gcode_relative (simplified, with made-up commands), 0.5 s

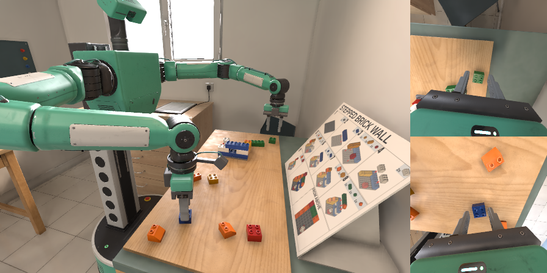R 519 -429 45, 0 0 -100, 32 -95 0, 44. L 742 190 73, 0 -1 -100, 99 -12 0, 44. Base. Camera 690 -795 406, -28 89 -37, 96 30 -1

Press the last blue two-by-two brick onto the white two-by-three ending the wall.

T1 G91 G1 X0.0 Y-0.7 Z-13.8
